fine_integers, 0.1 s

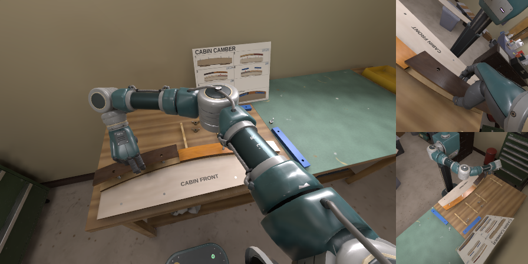R 436 123 95, -1 0 -100, -98 -18 1, 46, tips 16 15 124, 24 77 125, 6 76 125, -10 43 56, -22 42 51. Base. Head -13 50. Camera 130 -18 568, 63 -15 -76, -23 -97 0
43594,12304,9486,24055,-20058,-82,4609,1576,1541,12440,2353,7661,12535,634,7638,12512,-1028,4291,5615,-2205,4215,5093,0,0,0,-2277,8675

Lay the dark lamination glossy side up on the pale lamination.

43518,12317,9153,24050,-20064,-80,3155,1692,3941,11940,2244,6392,12333,544,6507,12229,-1062,4239,5597,-2167,4215,5082,7,9,0,-2279,8675
